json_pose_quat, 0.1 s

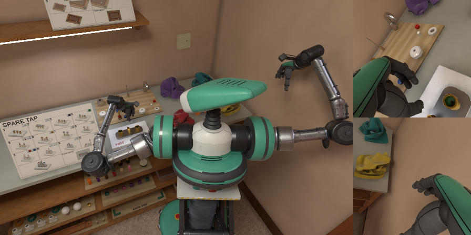R 331 -372 388, 0 0 -100, 100 0 0, 96, tips 15 -12 123, 21 106 124, 4 106 125, -13 107 122, -28 104 102. L 359 434 115, -1 -1 -100, -99 10 1, 29, tips 15 -25 124, 24 -68 125, 6 -69 125, -10 -40 66, -21 -39 59. Base. Camera -566 134 920, 75 2 -66, 2 -100 0
{"right": {"position": [0.331, -0.372, 0.388], "rotation": [0.001, 0.707, 0.707, -0.001], "gripper": 0.096, "thumb": [0.015, -0.012, 0.123], "index": [0.021, 0.106, 0.124], "middle": [0.004, 0.106, 0.125], "ring": [-0.013, 0.107, 0.122], "little": [-0.028, 0.104, 0.102]}, "left": {"position": [0.359, 0.434, 0.115], "rotation": [0.007, 0.671, -0.742, 0.002], "gripper": 0.029, "thumb": [0.015, -0.025, 0.124], "index": [0.024, -0.068, 0.125], "middle": [0.006, -0.069, 0.125], "ring": [-0.010, -0.040, 0.066], "little": [-0.021, -0.039, 0.059]}, "base": [0.000, 0.000, 0.000]}

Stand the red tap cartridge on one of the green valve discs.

{"right": {"position": [0.331, -0.371, 0.388]}, "left": {"position": [0.392, 0.469, 0.114], "rotation": [0.002, 0.758, -0.652, -0.002], "gripper": 0.028, "thumb": [0.015, -0.025, 0.125], "ring": [-0.010, -0.040, 0.065]}}
